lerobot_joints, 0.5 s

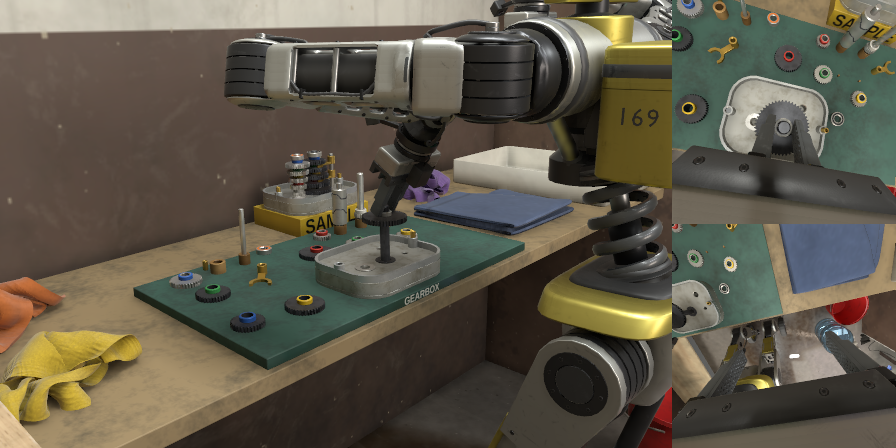R joints 123 72 -86 129 -59 110 -117, 280 -270 1139, 0 0 -100, 0 -100 0, 110. L joints 92 26 -105 135 -127 90 113, 352 62 945, 50 0 -87, 0 -100 0, 24. Torso joints 426. Base. Camera -356 856 1228, 69 -66 -28, -70 -72 -3
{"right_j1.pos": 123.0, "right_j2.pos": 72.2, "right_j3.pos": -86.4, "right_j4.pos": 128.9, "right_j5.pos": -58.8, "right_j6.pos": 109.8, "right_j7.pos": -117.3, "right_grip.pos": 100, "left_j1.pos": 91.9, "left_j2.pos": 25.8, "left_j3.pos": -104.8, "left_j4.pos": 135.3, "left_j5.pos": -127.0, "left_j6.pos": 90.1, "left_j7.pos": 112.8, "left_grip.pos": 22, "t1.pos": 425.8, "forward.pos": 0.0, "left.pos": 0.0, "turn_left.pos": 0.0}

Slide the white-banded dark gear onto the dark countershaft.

{"right_j1.pos": 122.3, "right_j2.pos": 72.4, "right_j3.pos": -85.8, "right_j4.pos": 129.1, "right_j5.pos": -59.0, "right_j6.pos": 109.8, "right_j7.pos": -117.3, "right_grip.pos": 100, "left_j1.pos": 84.6, "left_j2.pos": 24.1, "left_j3.pos": -113.1, "left_j4.pos": 131.2, "left_j5.pos": -139.0, "left_j6.pos": 86.6, "left_j7.pos": 115.5, "left_grip.pos": 0, "t1.pos": 426.7, "forward.pos": 0.1, "left.pos": 0.0, "turn_left.pos": 0.0}
